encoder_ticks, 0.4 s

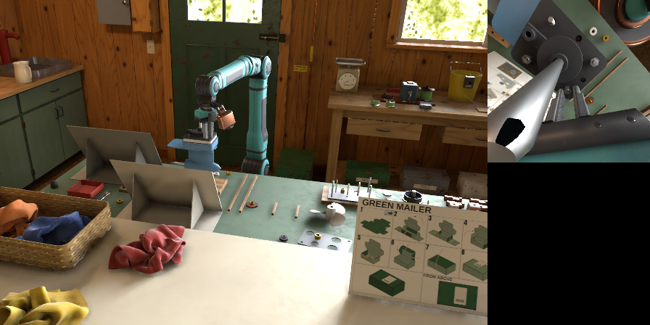R joints 12 -4 96 0 87 -65, 607 -117 282, 0 0 -100, -80 60 -1, 17. Base. Camera 2325 427 967, -89 -20 -41, -22 97 2
2185,2004,3144,2047,3039,1303,17,0,0,2048

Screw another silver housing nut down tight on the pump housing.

2187,2000,3148,2050,3039,732,17,0,0,2048
